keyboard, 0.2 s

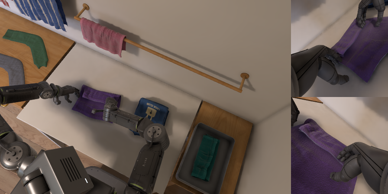R -133 1180 485, -23 97 3, 14 0 99, 39, tips 13 13 105, 18 65 105, 3 66 105, -10 66 102, -24 67 91. L -322 1174 528, 16 97 -15, -69 0 -72, 39, tips 12 -13 105, 18 -65 105, 3 -65 105, -11 -66 102, -23 -67 92. Base. Camera 1999, 7 90 43, 100 -8 0

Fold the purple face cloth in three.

L> a3 r7 s2 i1 q3 j1
